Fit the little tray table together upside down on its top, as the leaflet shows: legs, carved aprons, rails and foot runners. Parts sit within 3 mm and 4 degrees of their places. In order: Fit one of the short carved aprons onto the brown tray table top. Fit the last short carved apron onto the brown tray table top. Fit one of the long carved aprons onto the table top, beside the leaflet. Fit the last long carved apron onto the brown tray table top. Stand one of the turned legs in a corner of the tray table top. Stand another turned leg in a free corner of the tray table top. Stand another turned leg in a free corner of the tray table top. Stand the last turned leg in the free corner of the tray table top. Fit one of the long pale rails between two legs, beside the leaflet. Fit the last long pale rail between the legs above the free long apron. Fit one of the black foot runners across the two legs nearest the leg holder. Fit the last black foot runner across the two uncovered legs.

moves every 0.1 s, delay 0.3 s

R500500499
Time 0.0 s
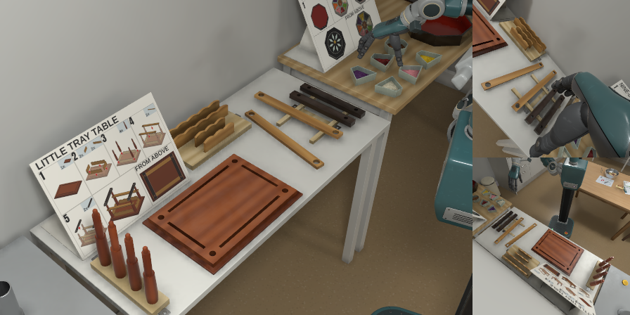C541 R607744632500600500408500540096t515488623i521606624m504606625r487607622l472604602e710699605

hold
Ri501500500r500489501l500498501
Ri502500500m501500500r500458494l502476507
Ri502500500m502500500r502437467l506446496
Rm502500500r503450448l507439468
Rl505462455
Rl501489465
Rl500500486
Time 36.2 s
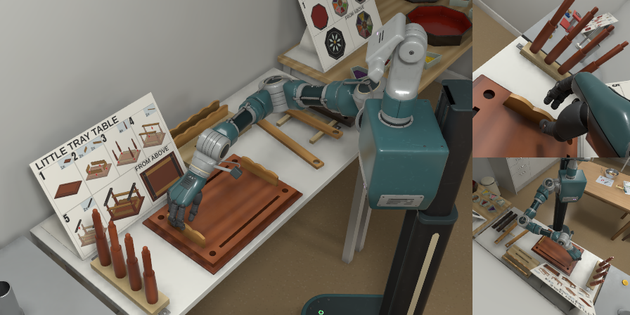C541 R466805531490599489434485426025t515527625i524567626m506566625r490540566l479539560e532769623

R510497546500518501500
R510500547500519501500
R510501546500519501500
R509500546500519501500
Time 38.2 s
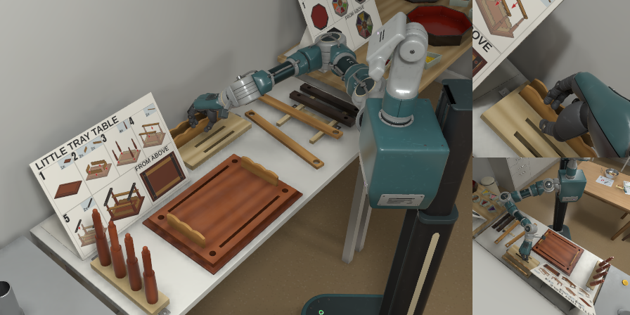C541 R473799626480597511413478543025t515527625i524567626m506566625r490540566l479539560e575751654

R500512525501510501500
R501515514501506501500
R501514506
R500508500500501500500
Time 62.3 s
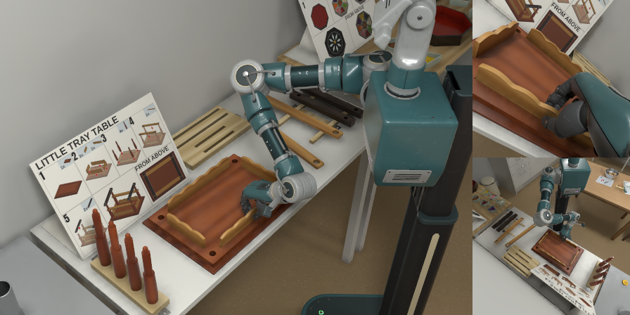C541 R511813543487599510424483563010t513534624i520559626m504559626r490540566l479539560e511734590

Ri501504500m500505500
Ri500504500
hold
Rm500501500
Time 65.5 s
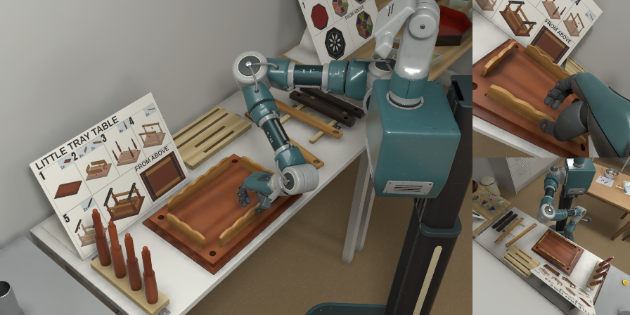C541 R511799535487599511427483566024t515528625i523566625m506566625r490540566l478539560e512726585

B504567468
B504569466
B504570466
B504570466
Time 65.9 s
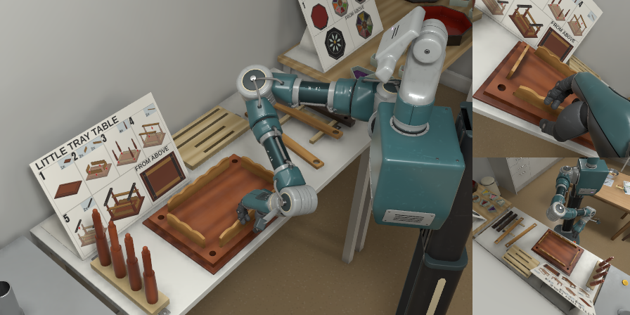C541 R509799518488599512433483572024t515528625i523566625m506566625r490540566l478539560e515726569

B503568467
B503565468
B503560471
B503554474
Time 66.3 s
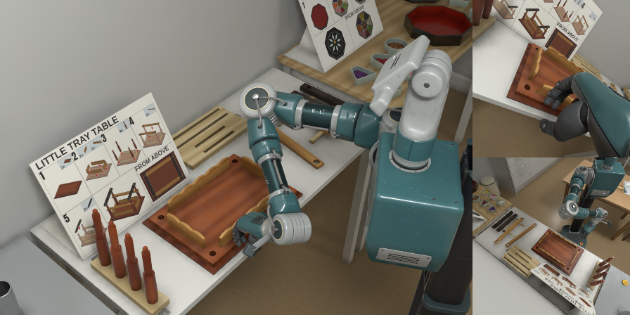C541 R506799499490599513440483578024t515528625i523566625m506566625r490540566l478539560e516726550

B502547477
B502539481
B501530485
B501521490
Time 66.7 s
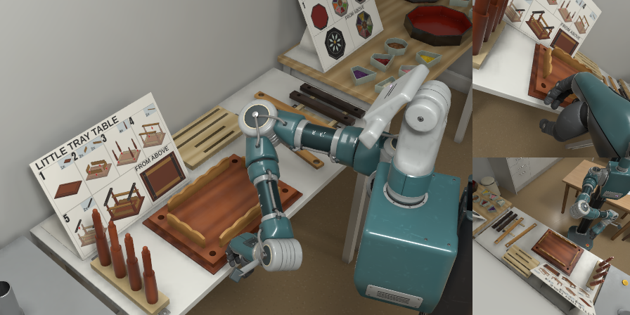C541 R501799483491599514447483583024t515528625i523566625m506566625r490540566l478539560e516726532

B500511494
hold
hold
hold
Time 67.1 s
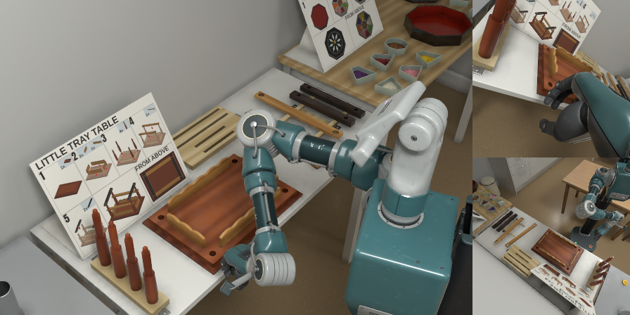C541 R499799475491599514450483585024t515528625i523566625m506566625r490540566l478539560e515726523

hold
hold
R500491498t500497500i500502500m500502500
R499480499t500492500i500508500m500508500e499480502
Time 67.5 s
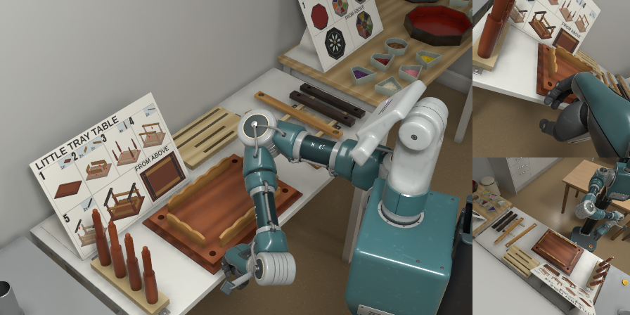C541 R499799476491599514450483585024t515528625i523566625m506566625r490540566l478539560e515726523

R497468499t500487500i500513500m500513500
R494460498500499500500m500510500e497442495
R488453499499498499500e503426494
R481449498499496499500e511433500
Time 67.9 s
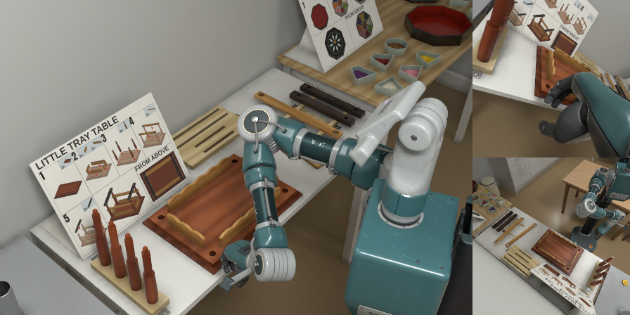C541 R499794476491599514450483585034t515523625i523571625m506571625r490540566l478539560e515723523

R474452498498495498500e518457510
R465457500497494498500e518471512
R457466500496492498500e516480512
R451473499496491497500
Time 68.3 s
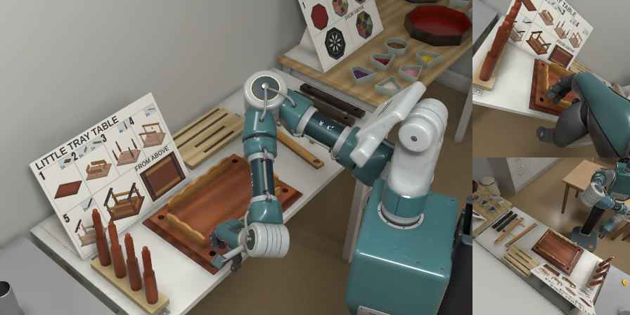C541 R493775475492599513447485583050t515514625i523580625m506579625r490540566l478539560e516699521

R448481498497491497500
R446488498497490497500
R448494498497490498500
R452499499497491498500
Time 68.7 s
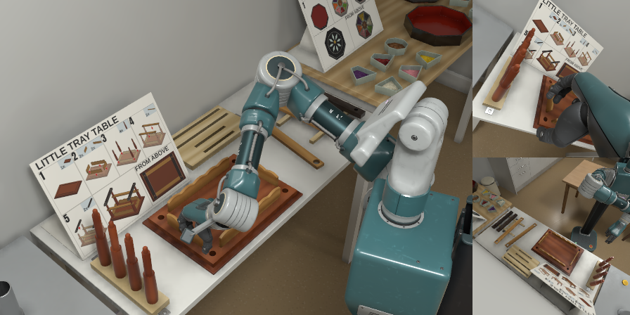C541 R478763476494600507439491578050t515514625i523580625m506579625r490540566l478539560e523690525

R461505499497493498500
R470510499498494499500
R483513498
R493513498
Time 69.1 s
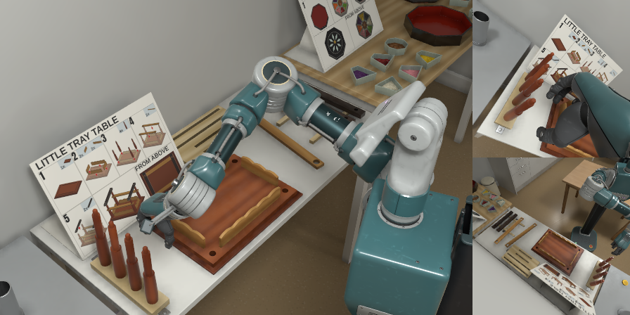C541 R456759476499600502428497570050t515514625i523580625m506579625r490540566l478539560e521692524

R499509498500500500500
hold
hold
hold
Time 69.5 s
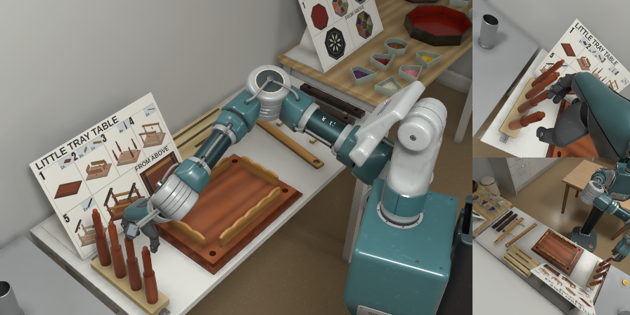C541 R448764476500600500425500566050t515514625i523580625m506579625r490540566l478539560e518696522

R500506501500500501500t500507500i500495500m500495500
R499513503
R500519503i500495500m500495500
R500521501i500499500m500499500l501500499
R501524499t501508498i500496499m500496499r500500499l501500498
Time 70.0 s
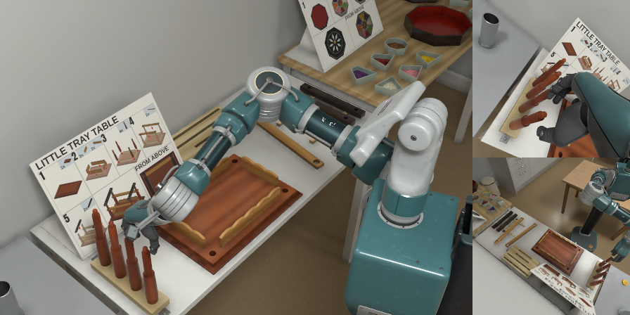C541 R447766476500600500425500566044t515517625i523577625m506577625r490540566l478539560e518697522

R501526498t500502500i500499500m500499500r499500500l500500499e496513498
R501523499t500507498i500496499m500496499r500500499l500500499
R501517499t500496501i500500501m500500501r500500501l500500501
R501508499
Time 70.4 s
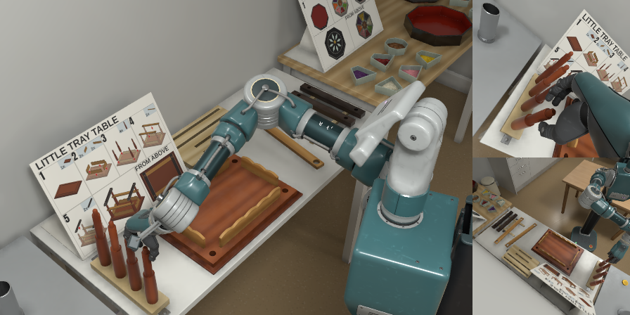C541 R447775477500600500425500566033t515525624i523573625m506572625r490540566l479539559e517703523

R501503499t500495501
Rm500501500
hold
hold
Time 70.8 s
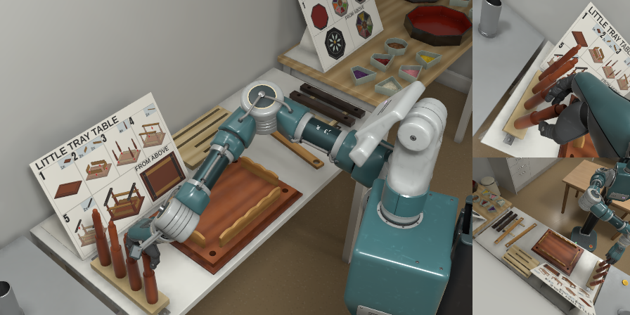C541 R447781477500600500425500566035t515522624i523573626m506572626r490540566l479539560e516706522

hold
R500499499
hold
hold
R501499499
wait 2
Rt501509500i498496500m498496501
hold
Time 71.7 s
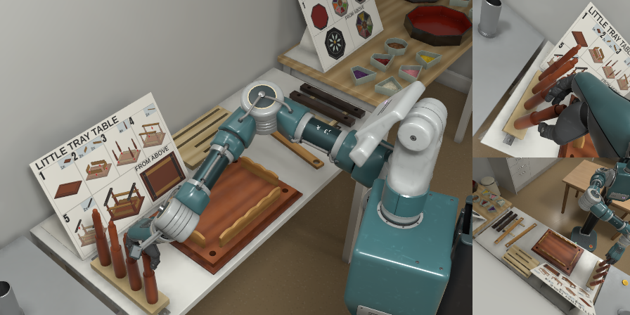C541 R447781477500600500425500566036t515521624i523573626m506572626r490540566l479539560e516706522

Rt501510500i499496500m498496501
Rt500506500i500496500m499495500
Rt500504500i500496500m500494499
Ri500496500m500494499
Ri499496500m500494499
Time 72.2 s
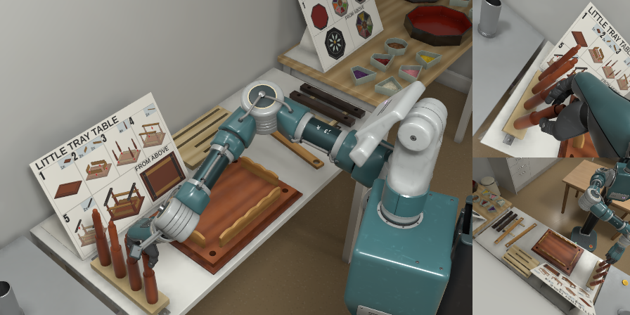C541 R447781477500600500425500566024t516530625i522569626m504569627r490540566l479539560e516706522

Ri499495500m500495499
Rt500502499m500494498
Rt499504499i500496499m500493498
Rt499506498i500495498
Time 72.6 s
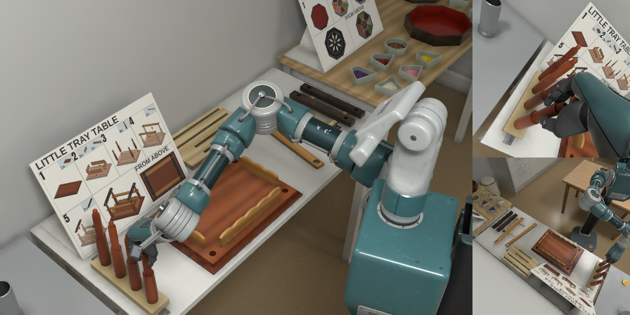C541 R447781477500600500425500566015t516533625i522564626m504562626r490540566l479539560e516706522

Rt499508498m501494498
Rt499510497i500494498
R500496499t499512497m502497498
R501492499
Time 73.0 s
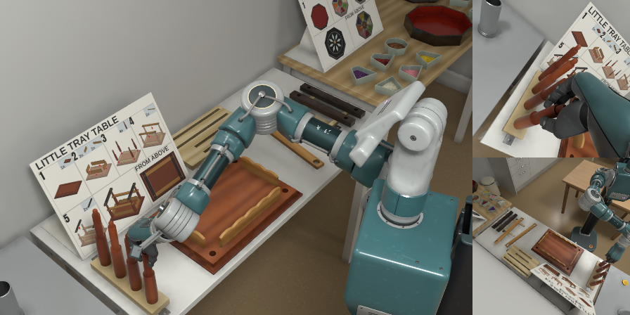C541 R447781477500600500425500566013t516532625i521560626m503559626r490540566l479539560e516706522

R502482500
R504474502t498503499i499500500m498499499
R507466507t499504499m498498499e512480511
R513464513t499506499i498499500e517479516
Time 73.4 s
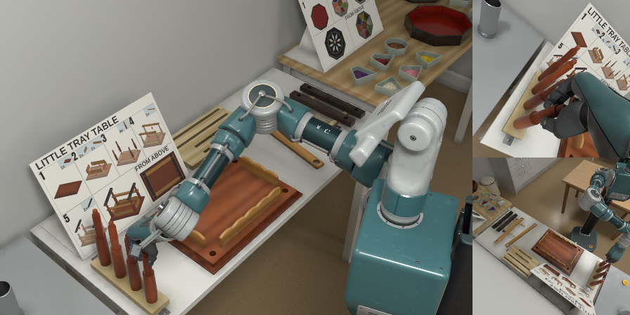C541 R447780477500600500425500566012t515532625i522559625m505560626r490540566l479539560e516706523

R520467521t500507498m500496498e524480523
R527475528t500509498i499496500m500494498e530486529
R533484534t501510497i500495499m501493498e536492534
R536491537e540497535
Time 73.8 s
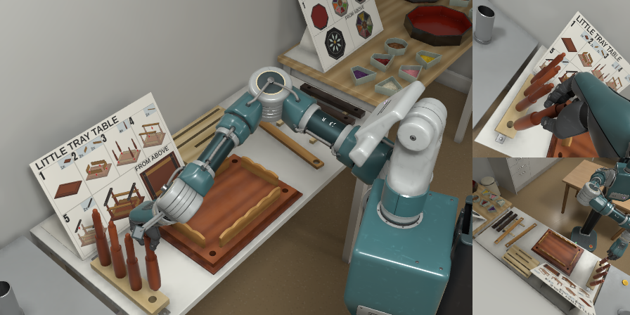C541 R450768480499600500425499566014t514532625i521561626m503561626r490540566l479539560e520698527

R537497539e544500535
R538499540e548502533
R538500540e551506531
R538499539e553510528
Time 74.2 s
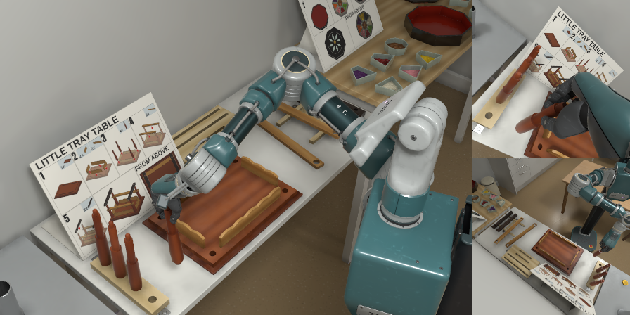C541 R463760494499600500425499566012t515533625i520561626m503560626r490540566l479539560e535694540

R538499539e557511525
R538499540e560513521
R538499540e563516517
R538500540e564519512
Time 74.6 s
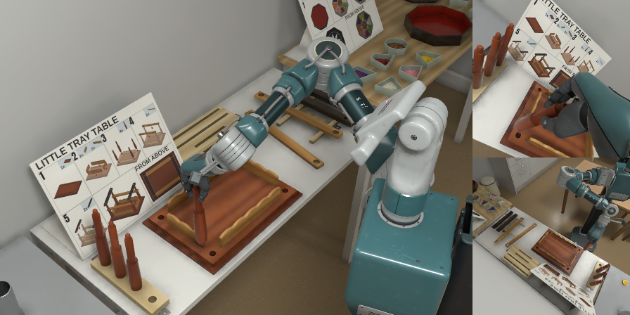C541 R478760511499600500425499566012t515533625i520561626m503560626r490540566l479539560e556696552

R538500540
R538499540
R538499540
R538499539
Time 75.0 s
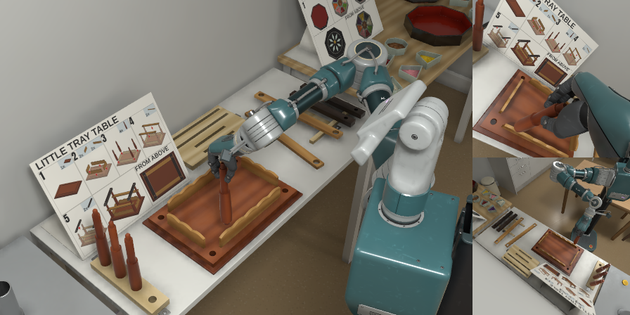C541 R494760528499600500425499566012t515533625i520561626m503560626r490540566l479539560e581703559

R538499540
R538499540
R538500539
R536500538e539527479
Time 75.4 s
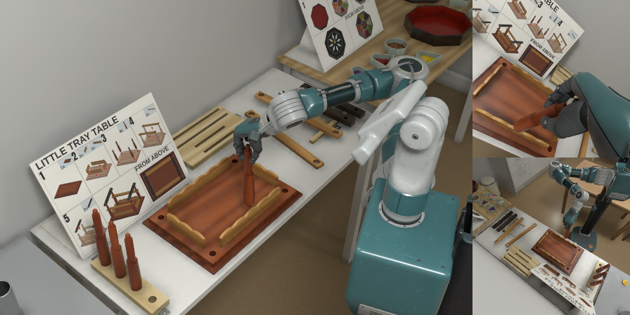C541 R510760544499600500425500566012t515533625i520561626m503560626r490540566l479539560e607714558

R533499535e533525480
R530499531500500500500e525521482
R524500524
R518500518
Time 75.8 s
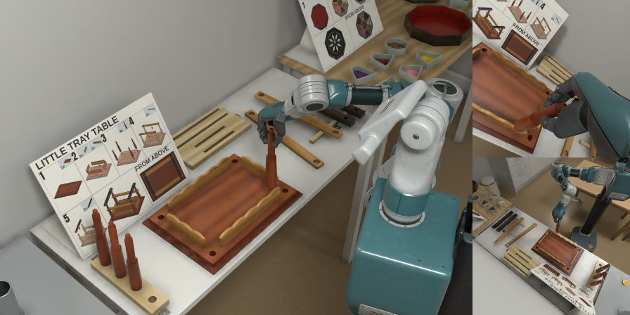C541 R525760561499600500425500566012t515533625i520561626m503560626r490540566l479539560e626726550

R511500511
R506500505
R502500501
hold
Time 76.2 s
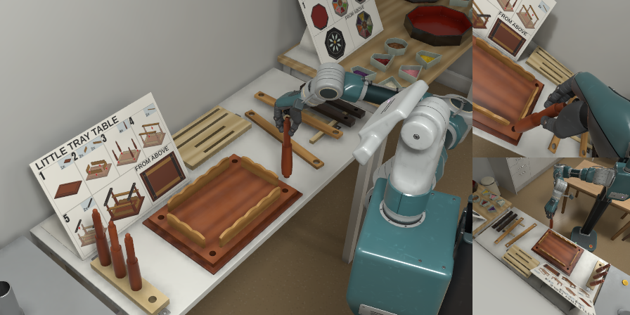C541 R535761572499600500425500566012t515533625i520561626m503560626r490540566l479539560e634732544

R500499499
hold
hold
R500503498
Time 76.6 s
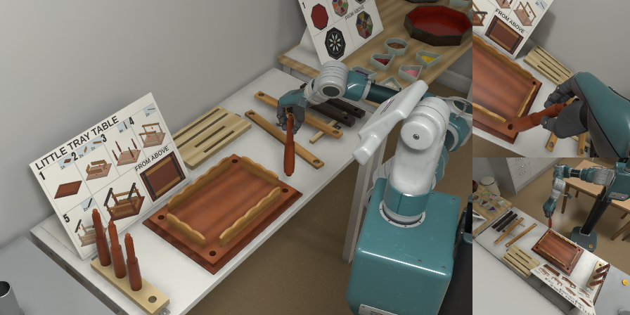C541 R537761574499600500425500566012t515533625i520561626m503560626r490540566l479539560e635732543

R500507498500500501500
R500511498501500502500
R500514498501500503500
R500517497e506507494
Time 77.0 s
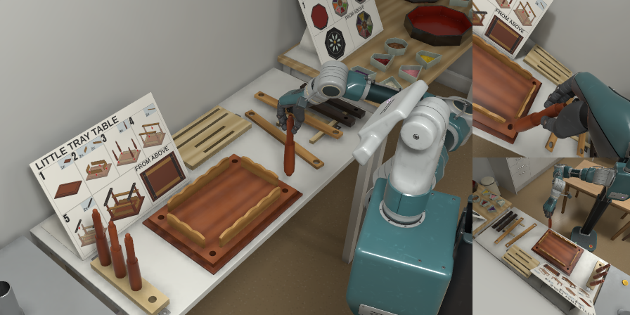C541 R537761574499600500425500566012t515533625i520561626m503560626r490540566l479539560e635732543

R501517498500500502500
R500514498
R500511498
R500507498
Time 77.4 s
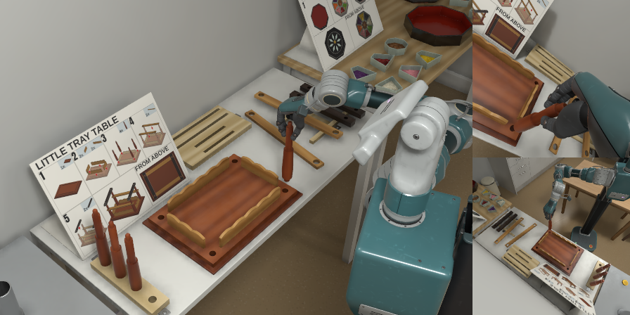C541 R537767573497600500425497566012t515533625i520561626m503560626r490540566l479539560e637734541

R500503499
hold
hold
hold
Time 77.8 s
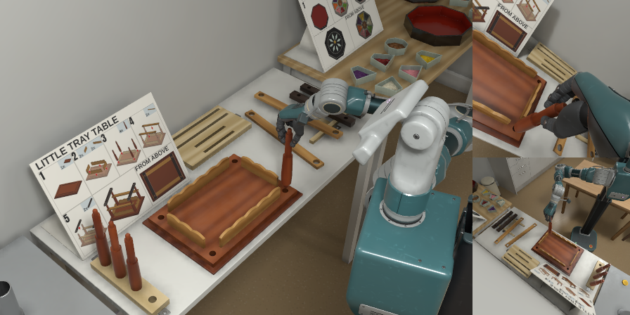C541 R536772573495600500425496566012t515533625i520561626m503560626r490540566l479539560e638735540

R500500499
R500501499
R500502499
R500502499
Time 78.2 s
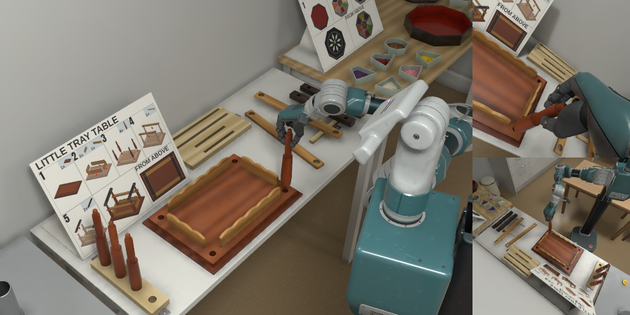C541 R537772573495600500425496566012t515533625i520561626m503560626r490540566l479539560e638735540

hold
hold
hold
R500502498
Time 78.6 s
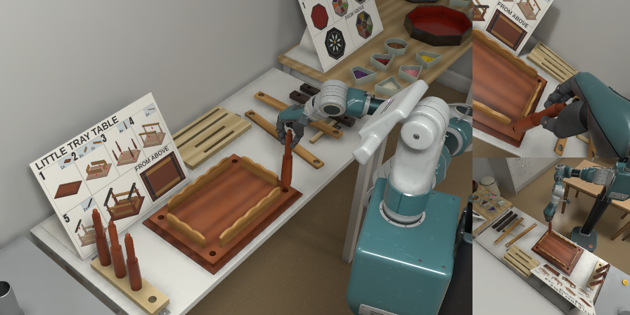C541 R536773573495600500425496566012t515533625i520561626m503560626r490540566l479539560e638734540

R500504498
R501505498
R501504498
R500504498
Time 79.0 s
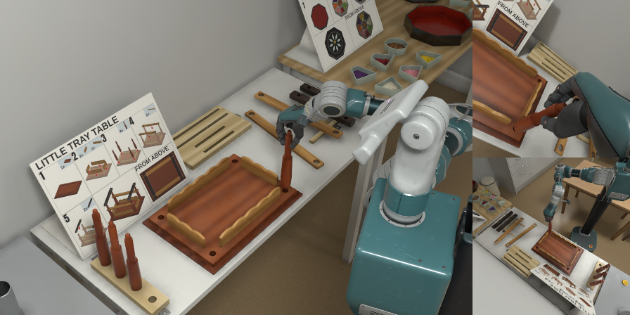C541 R536774573495600500425496566012t515533625i520561626m503560626r490540566l479539560e638734540

R500504499
R500505500
R500505500
R500505499
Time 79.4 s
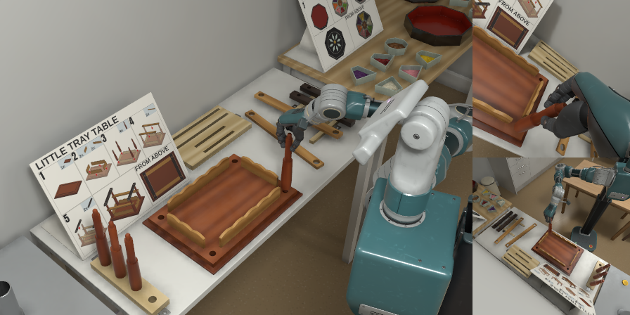C541 R537776573495600500425496566012t515533625i520561626m503560626r490540566l479539560e639734540

R500505499
R500503498
hold
hold
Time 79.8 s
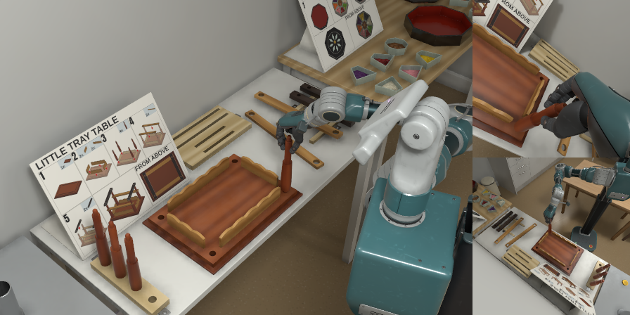C541 R537778573495600500425496566012t515533625i520561626m503560626r490540566l479539560e639734540

hold
R500502499e500504499
R500504499
R500504499
R500503499
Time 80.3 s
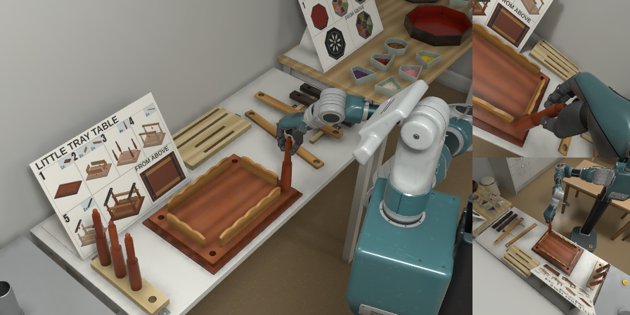C541 R537779573495600500425496566012t515533625i520561626m503560626r490540566l479539560e639734540

hold
Rt499502499i501499499m501499499
Rt499503499i502500499
Rt499504499m501499498
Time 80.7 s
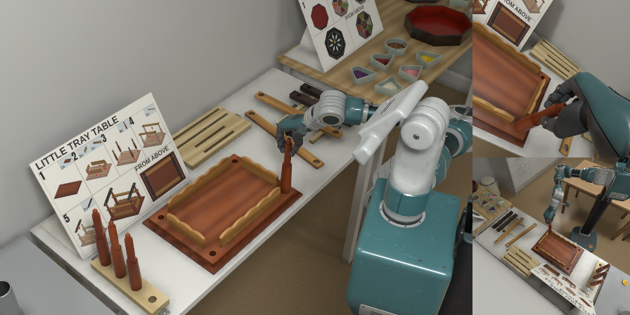C541 R536781573495600500425496566012t515533625i520560626m503560626r490540566l479539560e639735539

Rt498494500i501504500m501504500
Rt498490500i498504500m500504500
Rt499490500i498504500m500504499
Rt499490500i499505500m499504500
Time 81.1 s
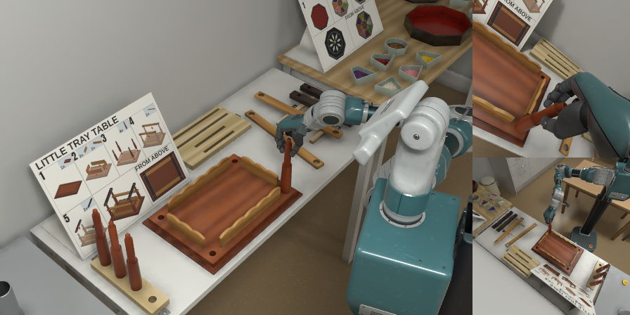C541 R537781573495600500425496566014t515532625i522561625m504561625r490540566l479539560e639735539

Rt499496500i500505500m500505500
Rt499499500i500505500m500506501
Ri500504500m500505500
Rt500502500
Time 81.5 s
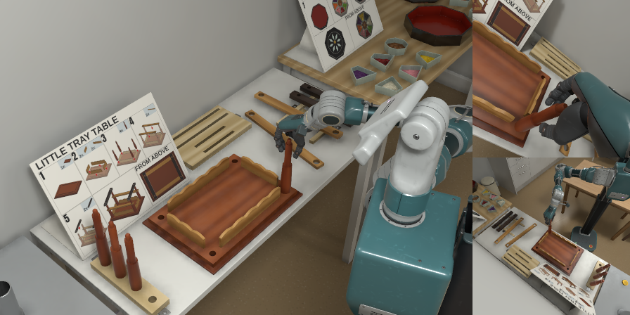C541 R537781573495600500425496566031t513520625i521567625m504567625r490540566l479539560e639735539

hold
hold
R500491499t503498500i503502500m502502500
R500481499t503493500i503507500m502507500
R500469499
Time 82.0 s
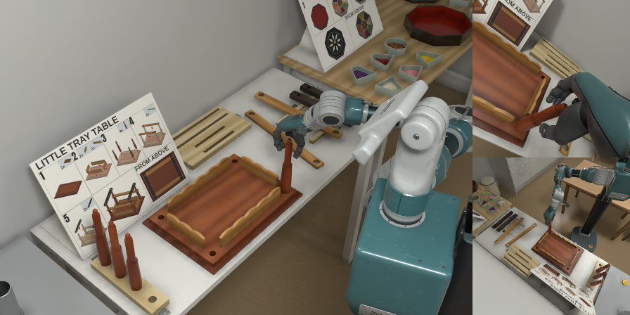C541 R537781573495600500425496566036t512521625i521572625m504572625r490540566l479539560e639735539

R499462498e496500503
R494459494e492498507
R488463489e485493512
R479476481e480488516
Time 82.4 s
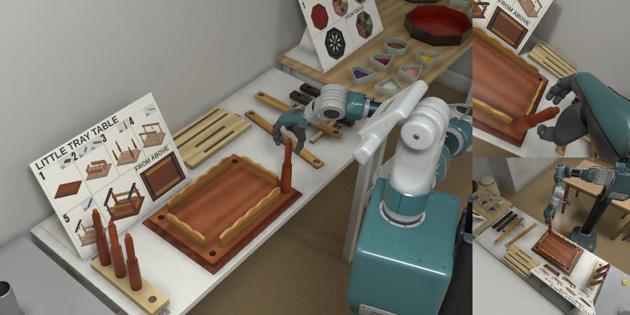C541 R537776573495600500425496566044t515518625i523576626m506577625r490540566l479539560e639734540

R470488474
R463496467500500499500
R459499463
R457500461
